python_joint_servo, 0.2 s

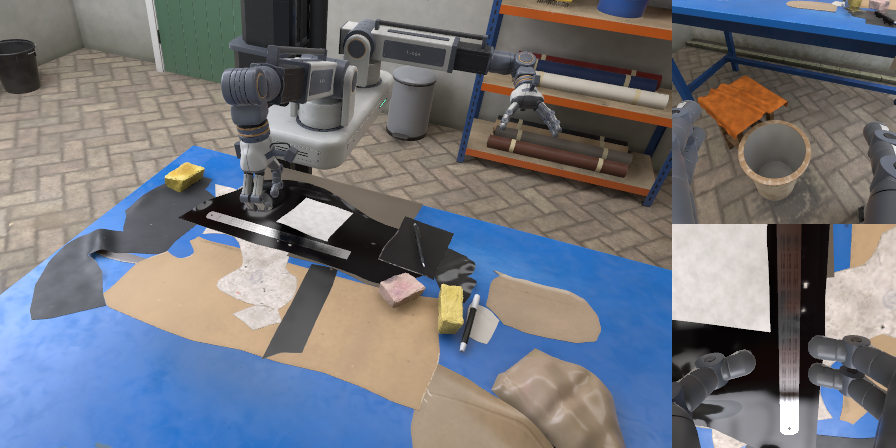R joints 85 109 117 10 -107 6, 141 -677 75, 17 0 -98, 5 -100 1, 38, tips 0 -30 133, 12 25 130, -12 25 130. L joints 4 90 84 67 -79 4, 616 -8 47, 26 -88 -39, -96 -27 -1, 126, tips 0 75 145, 12 -74 147, -12 -74 147. Torso joints 395. Camera 546 -1435 690, -25 75 -61, 93 36 6
right.servo_j([1.475, 1.895, 0.117, 0.181, -1.871, 0.104])
right.gripper.move(0.038)
right.move_thumb(0.000, -0.030, 0.133)
right.move_index(0.012, 0.025, 0.130)
right.move_middle(-0.012, 0.025, 0.130)
left.servo_j([0.077, 1.567, 0.084, 1.164, -1.380, 0.065])
left.gripper.move(0.126)
left.move_thumb(0.000, 0.075, 0.145)
left.move_index(0.012, -0.074, 0.147)
left.move_middle(-0.012, -0.074, 0.147)
torso.move(0.395)

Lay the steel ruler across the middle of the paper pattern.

right.servo_j([1.433, 1.865, 0.119, 0.041, -1.854, 0.145])
right.move_thumb(0.000, -0.029, 0.130)
right.move_index(0.012, 0.026, 0.131)
right.move_middle(-0.012, 0.026, 0.131)
